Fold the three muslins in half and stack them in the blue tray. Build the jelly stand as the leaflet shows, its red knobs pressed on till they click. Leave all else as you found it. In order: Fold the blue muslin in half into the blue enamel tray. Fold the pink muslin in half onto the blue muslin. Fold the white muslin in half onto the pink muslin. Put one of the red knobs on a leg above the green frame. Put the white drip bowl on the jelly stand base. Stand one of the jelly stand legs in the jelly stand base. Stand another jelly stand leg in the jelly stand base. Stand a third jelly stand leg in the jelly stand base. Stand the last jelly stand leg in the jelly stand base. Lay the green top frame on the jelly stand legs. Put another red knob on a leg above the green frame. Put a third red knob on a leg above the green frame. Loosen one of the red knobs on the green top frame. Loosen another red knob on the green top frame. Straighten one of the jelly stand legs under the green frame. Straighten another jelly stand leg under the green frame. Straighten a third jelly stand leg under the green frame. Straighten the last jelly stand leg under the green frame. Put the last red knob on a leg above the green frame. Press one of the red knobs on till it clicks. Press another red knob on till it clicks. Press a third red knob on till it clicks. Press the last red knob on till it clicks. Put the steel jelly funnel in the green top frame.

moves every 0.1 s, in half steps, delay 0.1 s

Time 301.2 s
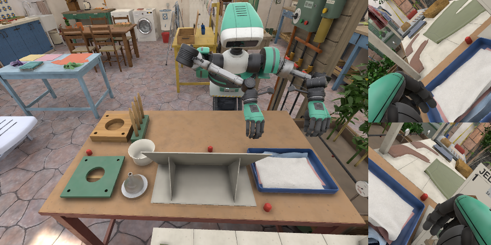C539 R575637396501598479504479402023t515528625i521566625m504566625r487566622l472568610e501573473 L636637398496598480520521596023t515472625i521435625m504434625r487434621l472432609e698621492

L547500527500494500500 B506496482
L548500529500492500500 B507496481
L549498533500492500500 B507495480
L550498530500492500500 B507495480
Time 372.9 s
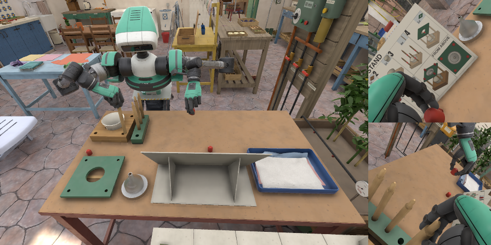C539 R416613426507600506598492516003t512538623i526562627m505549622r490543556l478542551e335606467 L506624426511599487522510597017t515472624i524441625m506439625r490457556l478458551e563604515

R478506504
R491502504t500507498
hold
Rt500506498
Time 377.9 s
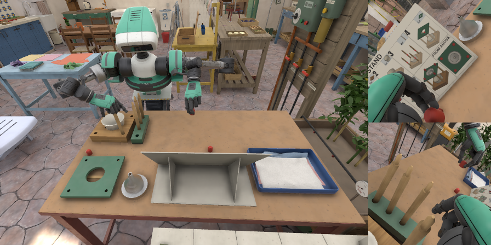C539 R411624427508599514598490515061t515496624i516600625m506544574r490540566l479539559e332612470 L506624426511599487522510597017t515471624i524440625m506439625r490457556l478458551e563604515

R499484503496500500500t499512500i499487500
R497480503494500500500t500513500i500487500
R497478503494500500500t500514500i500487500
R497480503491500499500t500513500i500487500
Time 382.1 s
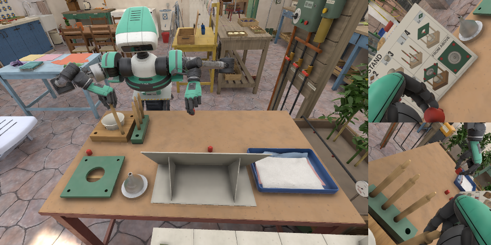C539 R409617432510599491598492516006t515530625i516558625m506544568r491540560l479540554e324610477 L506624426511599487522510597017t515471624i523440625m506438626r490457556l478458551e563604515

R500500500501500502500i501491497m500500497r499501498l500501498
R503498497m500500497l500501498
R508498493504500505500r500501498
R513498489507500506500t501510497m500501498l500501499
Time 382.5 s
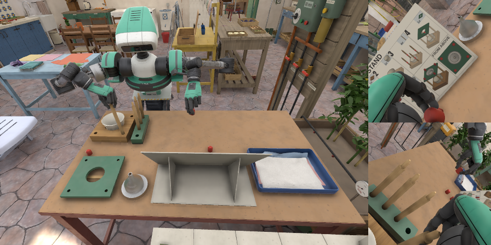C539 R409617431508599492598493516006t515530625i516558625m507544564r490541557l478541552e326609476 L506624426511599487522510597017t515471624i523440625m506438626r490457556l478458551e563604515

R515498488507500508500r500501499
R517498487507500508500i502490497r499501499l500500499
R515498488505500509500r499502499
R512498491505500507500t501511497i502490496
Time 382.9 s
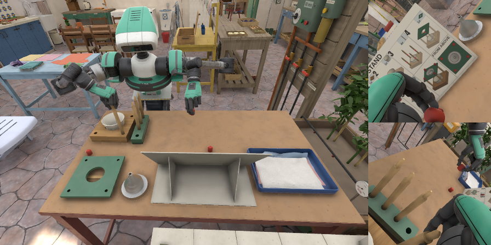C539 R412617429503600498599498516006t515530624i516558626m507545563r490542556l478542551e331608470 L506624426511599487522510597017t515471624i523440625m506438626r490457556l478458551e563604515

R507500495504500505500
Ri501489496
hold
R500498500
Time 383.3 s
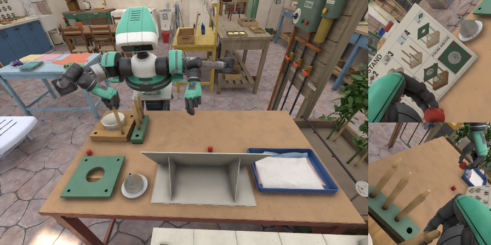C539 R413617428501600500599500516006t515531624i516558625m507545563r490543556l478542551e333607469 L506624426511599487522510597017t515471624i523440625m506438626r490457556l478458551e563604515

Rt501512497
Ri502488496
hold
R500500500t501513496
R500502500i502487495
R500504500
R500506500t501513496 Lt502480493m500510495
R498508501t501514496i502486495
R498512501
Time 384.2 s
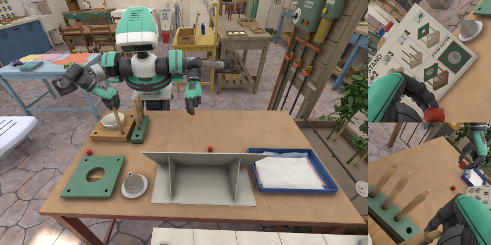C539 R413617428501600499599499516006t515531624i516558625m507545563r490543556l478542551e333607469 L506624426511599487522510597017t515471624i523440625m506438625r490457556l478458551e563604515

R500514500
hold
Rt501506498i501496498
Rt500501500i500500501
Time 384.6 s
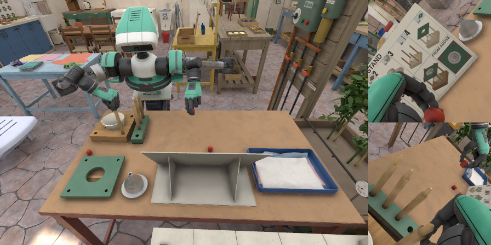C539 R413619428501600499599499516000t515539622i517550623m507545563r490543556l478542551e332608469 L506624426511599487522510597017t515471624i523440625m506438625r490457556l478458551e563604515

Rt500497502i499505503m500499511r501497510l501497509
Rt500500502i499503503
R498502501i500499501r500498508
R498506501t500504501
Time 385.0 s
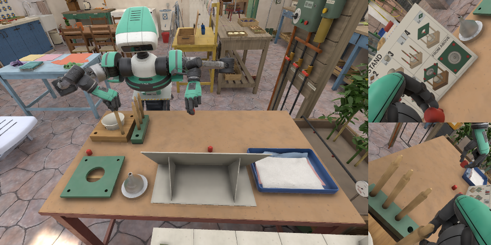C539 R413619428501600499599499516000t515538624i516553626m507544573r490540565l479539559e332608469 L506624426511599487522510597017t515471624i523440625m506438625r490457556l478458551e563604515

R500510500t500505500e495498504
R501508502t500503499i500497499
Rt501509497i501491497m500500499r500500499l500501499
Rt501511496i502488496m500500497r500500497l501500497
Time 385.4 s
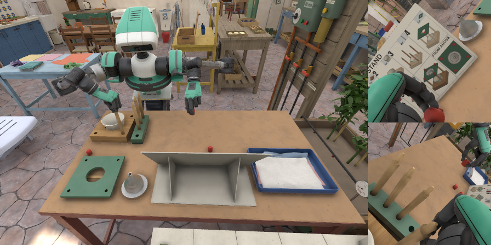C539 R413621428501600500599499516000t515540625i517551625m507544574r490540566l479539559e331608470 L506624426511599487522510597017t515471624i523440625m506438625r490457556l478458551e563604515

Rt502509497i502490497r500500498l501500498
Rt501504498i501496498
Rt501493500i499509501m500499501r500500501l500500501
Rt500485500i497520501m500500503r500500502l500500502
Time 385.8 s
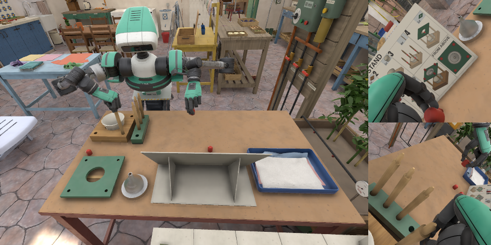C539 R413621428501600499599499516000t515538624i517550625m507544571r490540564l479539558e331608470 L506624426511599487522510597017t515471624i523440625m506438625r490457556l478458551e563604515

Rt500485500i497525501
Rt500489500i499515499
Ri500506499r500500501
hold
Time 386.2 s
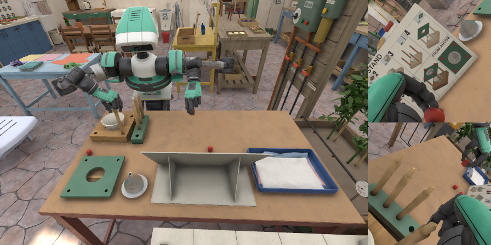C539 R413621428501600500599499516019t515523624i515571626m507544574r490540566l479539559e331608470 L506624426511599487522510597017t515471624i523440625m506438625r490457556l478458551e563604515

Lt503480493m499510496
hold
hold
hold
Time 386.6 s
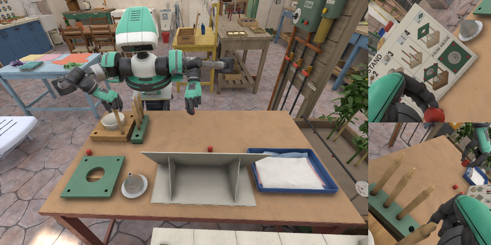C539 R413621428501600499599499516020t515522624i515571626m507544574r490540566l479539559e331608470 L506624426511599487522510597017t516471624i523440625m506439625r490457556l478458551e563604515

R500494500t500505500i500495500
R500488500498500501500t500505499i500495499
R499482503496500500500t500502500i500497500
R500478504t500502499i500497499
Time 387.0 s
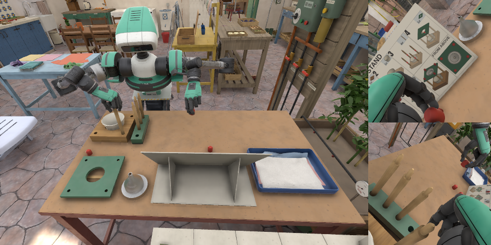C539 R413619428500600499599500516014t515526624i515567625m507544574r490540566l479539559e332608470 L506624426511599487522510597017t516471624i523440625m506439625r490457556l478458551e563604515

R498478507496500500500t501507498i501492498m500500498r500501498l500500499
R498480507496500500500t501500500i500499500m499500500r500501500l500500501
R496486512493500498500t500503500i500496500m500500499r500500499l500500499
R496488517493500498500t499497501i499504501m500500501r500500501l500500501
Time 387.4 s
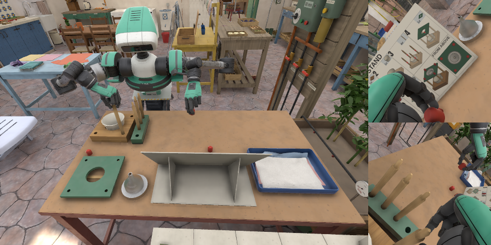C539 R412615429501600495599500516010t516529623i516564625m506544573r490541565l479539559e331606470 L506624426511599487522510597017t516471624i523440625m506439625r490457556l478458551e563604515

R496492517493500498500
R497492514r500500501
R499496509
hold
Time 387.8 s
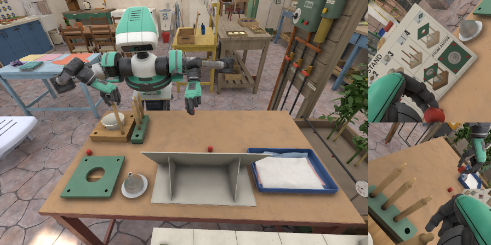C539 R412613433502600491599500516013t515527624i515566625m506544574r490540566l478539560e329606472 L506624426511599487522510597017t516471624i523440625m506439625r490457556l478458551e563604515

R500500500500500500500
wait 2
Rt500504500i500496500 Lt501480494i499509497
hold
Rt500501500i500495500
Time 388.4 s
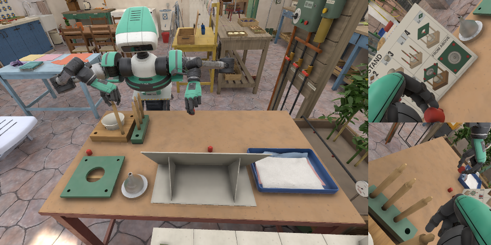C539 R412613432502600491599500516010t515529624i515563625m506544574r490540566l478539560e329606472 L506624426511599487522510597017t516471624i524440625m506439625r490457556l478458551e563604515

Rt500498500i500495500
R501500502i500495500
Ri501495500
Rt500501500i500499500
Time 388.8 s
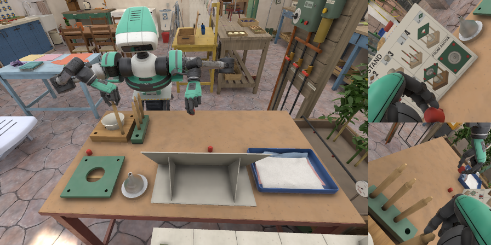C539 R412614433502600491599500516009t514527624i516558626m506544574r490540566l478539560e329606472 L506624426511599487522510597017t515471624i524440625m506439625r490457556l478458551e563604515

Rt501506499i501495498r500500499l501500499
Rt501510498i501492497m500500497r500500497l501500497
Rt501506499i501495498
Rm500500497r500500497l501500497
Rt501506499i501495498m500500497r500500497l500500497
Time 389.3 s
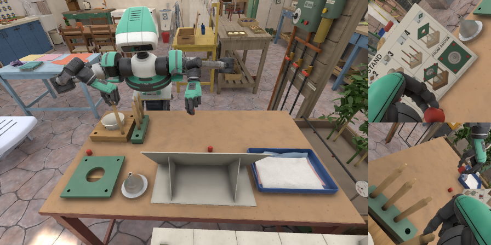C539 R412614433502600491599500516007t515529624i516558625m507544571r490540563l479539557e329606472 L506624426511599487522510597017t515471624i524440625m506439625r490457556l478458551e563604515

Rm500500497r500500497
Ri501494499m500500497r500500497l500501498
Ri501494498m500500497r500501498
Rt500507499i501493498m500500497r500501498l500501498
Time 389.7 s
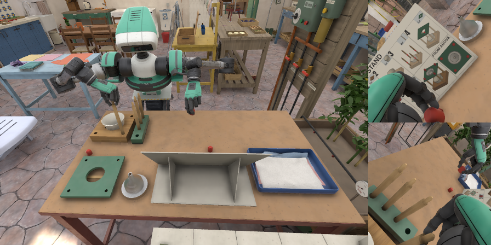C539 R412614433502600491599500516007t515529624i516558625m507544568r490540560l479540554e329606472 L506624426511599487522510597017t515471624i524440625m506439625r490457556l478458551e563604515

R500500496503500501500t500507498m500500497
R503498490505500502500i501493498r499501498l500501499
R505498485508500503500l500501499
R508498482510500503500t500507498i501492497m500500499l500501499
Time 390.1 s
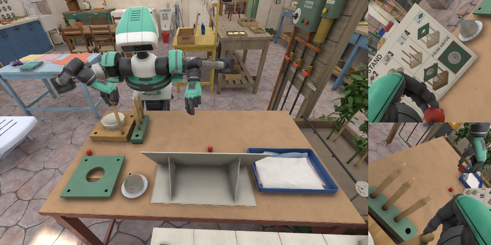C539 R412613431501600494599500516007t515529624i516558625m507544564r490541558l478541553e330606471 L506624426511599487522510597017t515471624i524440625m506439625r490457556l478458551e563604515

R506498483510500503500t501508498r500501499l500501499
R504498488507500502500m500501499r500501499
R502498493t501509498r500501499
Rm500500499
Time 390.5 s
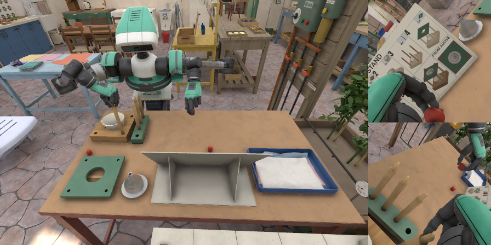C539 R413613429499600500599501516007t515529624i516557625m507545564r490542557l478542552e333605468 L506624426511599487522510597017t515471624i524440625m506439625r490457556l478458551e563604515

hold
Rt501509498i502491497
hold
R501500502t501510498
R501502502i501490497
R500504500t500510497
R498506501
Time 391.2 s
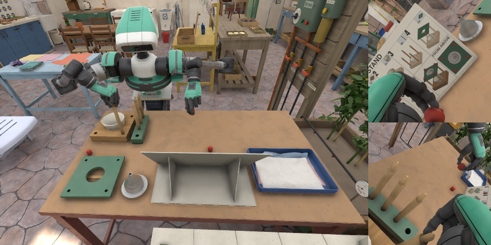C539 R413613428499600500599501516006t515530624i516557625m507545563r490543556l478542551e334605468 L506623426511599487522510597017t515471624i524440625m506439625r490457556l478458551e563604515

Rt501512497i502488496
hold
hold
R500504500t502518494i503482492
Rt503524491i504477489
hold
Rt503525491i504477489
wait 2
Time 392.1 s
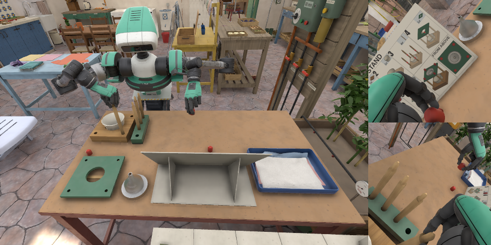C539 R413614429500600499599501516005t515531624i517556625m507545563r490543556l478542551e334605468 L506624426511599487522510597017t515471624i524440625m506439625r490457556l478458551e563604515

R500506500
R500508500
R499510498
hold
R497508499
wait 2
R499510498
R499514498
R499516496
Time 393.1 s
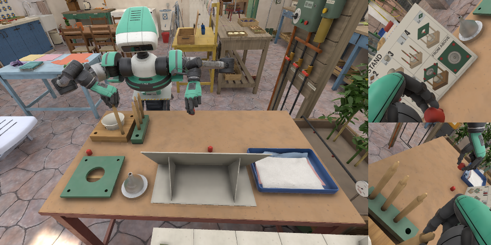C539 R413614428500600499599500516005t515531624i517556625m507545563r490543556l478542551e334606468 L506624426511599487522510597017t515471624i524440625m506439625r490457556l478458551e563604515

R499516496
hold
hold
hold
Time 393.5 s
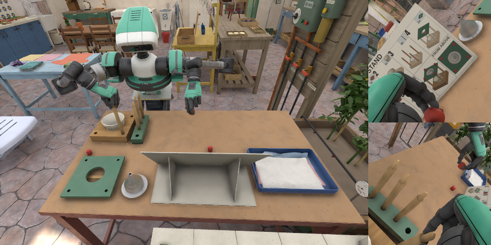C539 R413615428500600499599500516005t514531624i517556625m507545563r490543556l478542551e334606468 L506624426511599487522510597017t515471624i524440625m506439625r490457556l478458551e563604515

R499514498
R497516499
R497508499i502485493l500500499
R498506501t501495503i498509504m499499512r500498510l501497508
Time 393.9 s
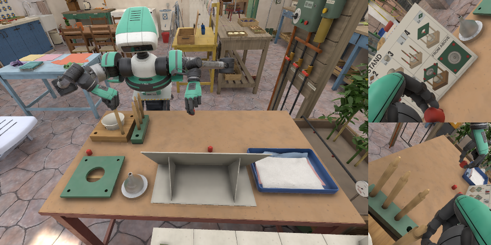C539 R413617428499600500599501516000t514539622i518548622m507545563r490543556l478542551e333607468 L506624426511599487522510597017t515471624i524440625m506439625r490457556l478458551e563604515

Rt501499503i498506504
Rt501501502i499503503
Rt500505500i500497500r500500502
Rt500505500
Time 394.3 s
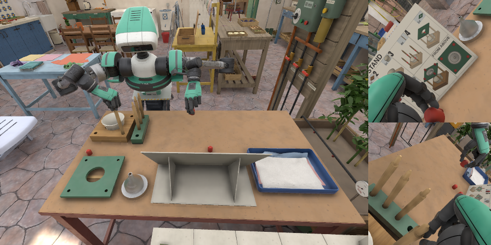C539 R413618428499600500599501516000t515539624i517552626m506544574r490541566l479539559e333607469 L506624426511599487522510597017t515471624i524440625m506439625r490457556l478458551e563604515

Rt501511497i502488496m500500498r500500499l500500499
Rt501513495i502486495m501500497r500500497l501500497
R500492500t501510496i502489496r500500498l501500498
R502478499t501503498i501498499m500499500l501500500
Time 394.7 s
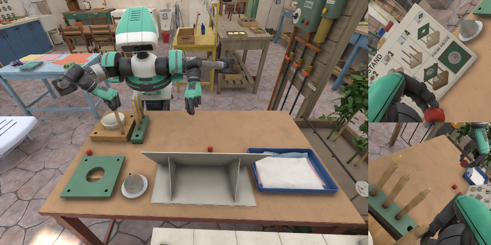C539 R413617428499600500599501516000t514540624i517550625m507544572r490541564l479539557e333607468 L506624426511599487522510597017t515471624i524440625m506439625r490457556l478458551e563604515

R501462497t501495499i499508500m500500502r500500502l500500502
R501452497501500497500t500493500i498514502
R499452498503500492500t500494500i498510500
R496458501508500482500m500500501l500500501
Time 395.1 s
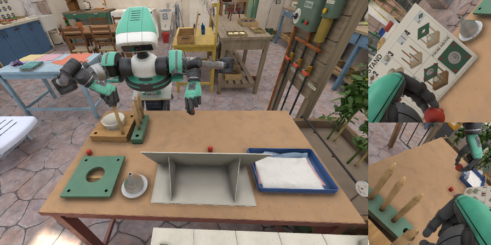C539 R413609427502600501599498516003t515534624i516560626m507544574r490541566l479539559e335604467 L507624426511599487522510597017t515471624i524440625m506439625r490457556l478458551e563604515

R493466505511500474500 Li498510496
R490472508513500472500
R489480511513500473500
R490488512512500476500
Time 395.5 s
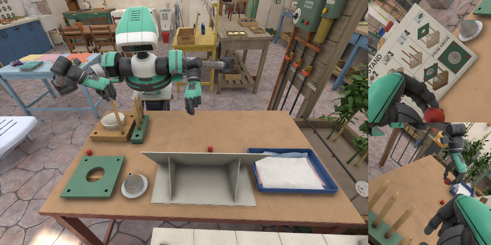C539 R412603429520598509597479515005t515532624i515560625m507544574r490541566l479539560e333607469 L506624426511599487522510597017t515471624i524440625m506439625r490457556l478458551e563604515

R492494512509500479500t500501500
R493496509507500484500
R497498508505500492500
R498498505
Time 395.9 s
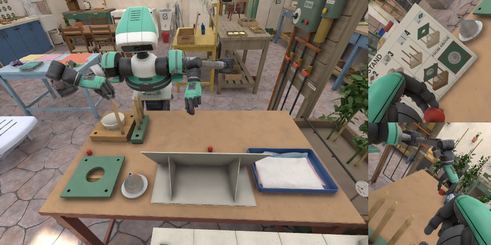C539 R411602431531594514594468514004t515533624i515560625m507544574r490541566l479539560e330611471 L506624426511599487522510597017t515471624i524440625m506439625r490457556l478458551e563604515

hold
R500500500
Re495494504
hold
hold
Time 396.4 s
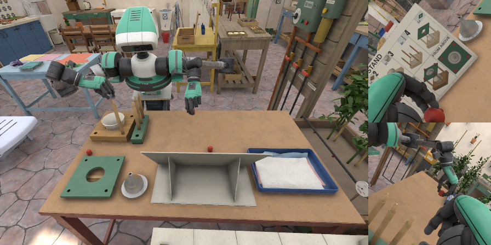C539 R411602431531594514594468514004t515533624i515560625m507544574r490541566l479539560e329610472 L506624426511599487522510597017t515471624i524440625m506439625r490457556l478458551e563605515

Ri500501500
Rt514504500i500508501m499499504r500499501
Rt537521492i499540499m498509530r500498515l500499504
Rt547538477i502566486m496552550r497523547l497508529
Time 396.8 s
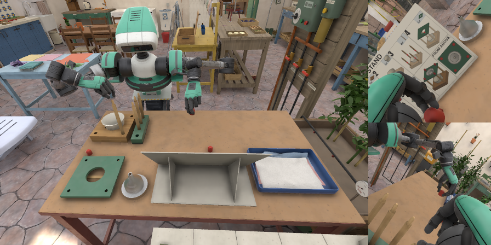C539 R411602431531594514594468514005t532539624i515574627m506543585r490539570l479538561e329610472 L506624426511599487522510597017t515471624i524440625m506439625r490457556l478458551e563605515

Rt535551462i508565474m497596530r493575548l487542544
Rt505552457i509542474m497593497r493604511l478576524
Ri509518484m502554480l483573495
Rt492514489i505505495m502518487r500524487l494536487
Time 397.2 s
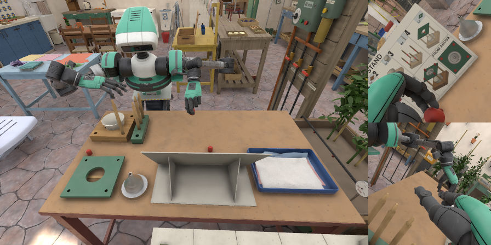C539 R411602431531594514594468514029t566595580i523638604m502640614r483627612l461597603e329610472 L506624426511599487522510597017t515471624i524440625m506439625r490457556l478458551e563605515

Rt500498502i499492507m502500500r500501499l500512490
Rt498485510i491462524m500462518r501479512l501496503
Rt487473513i491432524m500414505r504432510l507461514
Rt474462507i495426511m502407469r506408476l516427496
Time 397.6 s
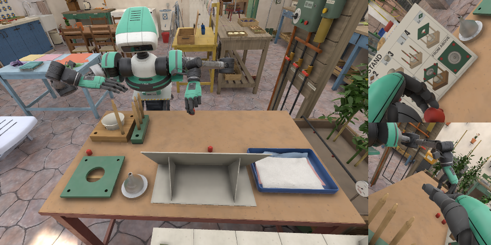C539 R411602431531594514594468514000t559587587i517602625m503603625r485609618l461606598e329610472 L506624426511599487522510597017t515471624i524440625m506439625r490457556l478458551e563605515

Rt464458497i500451501m503441450r506430453l516432467
Rt470459494i501480497m502481464r503473455l505463458
Rt472460492i500493498
Rt473459491i499494499m500499496r500500492l503500494
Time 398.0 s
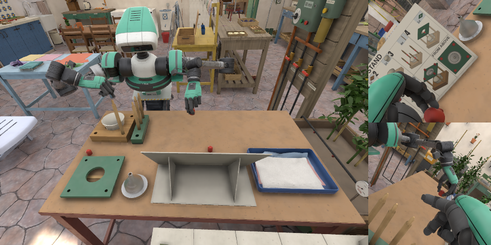C539 R411602431531594514594468514000t552587590i515560627m506544576r490540569l477538563e329610472 L506624426511599487522510597017t515471624i524440625m506439625r490457556l478458551e563605515

Rt473458490i498496499r500500497l501501497 Lt503479493i498509497
Rt475460491i498495499
Rt486455483l500500498
Rt489468495i499493498
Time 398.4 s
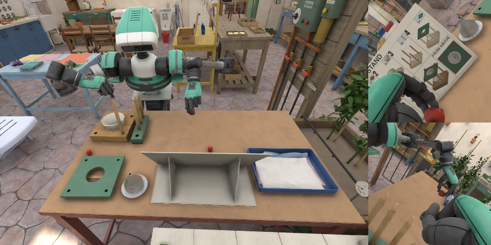C539 R411602431531594514594468514000t530555582i516555626m506543574r490540566l478539560e329610472 L506624426511599487522510597017t516471624i524440625m506439625r490457556l478458551e563605515

Rt494490498
Rt497496499i499495498
R498502501t498498499i499497499
R499502503t498499500
